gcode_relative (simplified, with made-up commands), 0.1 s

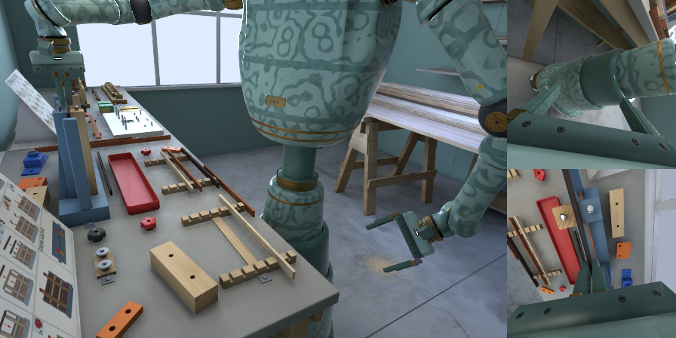R 444 -457 1080, -1 0 -100, 94 -35 -1, 5. L -7 277 738, 30 -73 -62, -45 -68 58, 110. Base. Camera 768 444 1258, -72 -58 -39, -64 77 4

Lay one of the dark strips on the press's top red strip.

T1 G91 G1 X0.3 Y1.1 Z-5.0 A0.0 B0.0 C0.0 S0.1
